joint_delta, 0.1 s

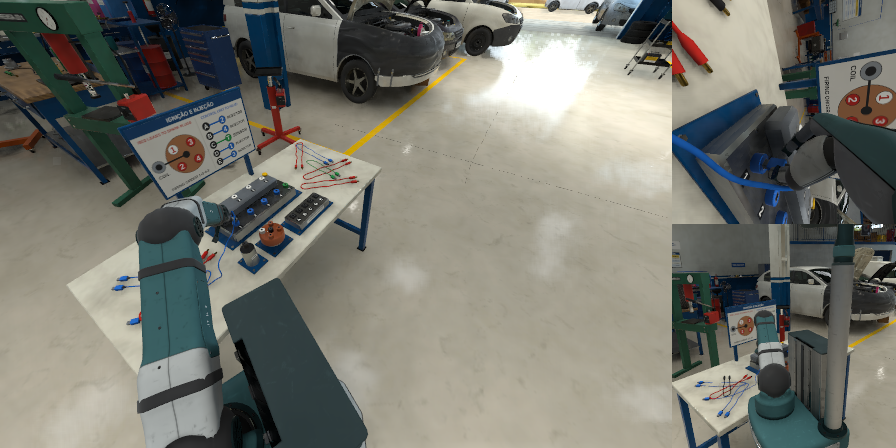R joints 104 60 73 -5 -51, -141 -731 906, -55 -26 -80, 41 -91 2, 4, tips 15 34 125, 15 61 126, 6 45 62. Torso joints 673. Base. Head -124 47. Camera -105 107 1625, -38 -57 -73, -83 56 0

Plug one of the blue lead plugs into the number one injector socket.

R502510470544528496t503528488i505471487m500500500 B500500500
